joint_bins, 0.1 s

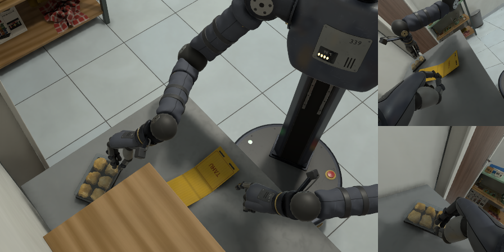R joints 12 33 -8 100 -10 -91 100, 534 -465 91, 37 -7 -93, 3 -100 9, 2, tips 15 35 125, 21 51 126, 4 51 125, -12 52 122, -28 72 109. L joints 49 19 -65 86 80 -63 -47, 467 -55 81, -1 -9 -100, 14 99 -9, 0, tips 32 -78 94, 29 -110 121, 5 -40 64, -10 -38 59, -22 -38 55. Torso joints 779. Base. Camera 988 -32 1309, -47 -21 -86, -43 90 1

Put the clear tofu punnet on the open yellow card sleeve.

128 128 128 128 128 128 128 87 128 122 128 128 137 128 128 138 130 128 136 127 128 135 128 128 128 128 128 128 128 128 1 128 128 128 128 128 128 128 128 128 128 128 128 128 128 128 128 128 128 128
